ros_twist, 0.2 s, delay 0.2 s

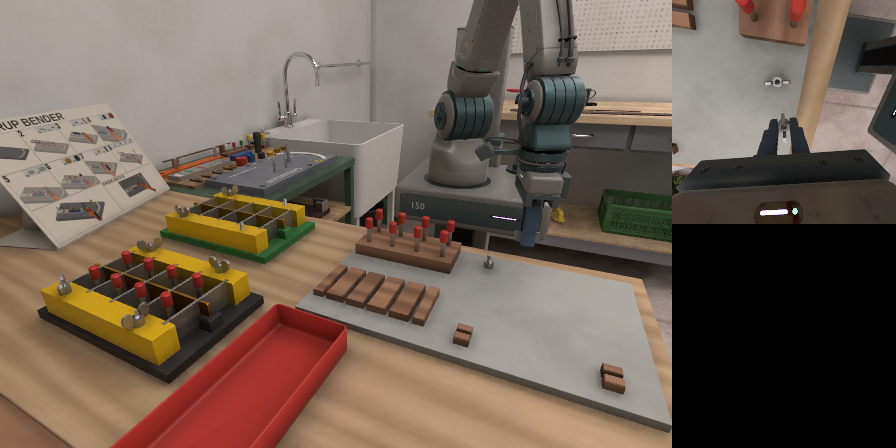R 363 179 77, 0 0 -100, -98 -20 0, 16. Base. Camera 1043 167 371, -81 -43 -40, -46 89 -3

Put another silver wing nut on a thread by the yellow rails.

twist: {linear: {x: -0.003, y: -0.237, z: 0.028}, angular: {x: 0.00, y: 0.00, z: 0.00}}
gripper: {position: 0.000}
cmd_vel: {linear: {x: 0.000, y: 0.000}, angular: {z: 0.00}}
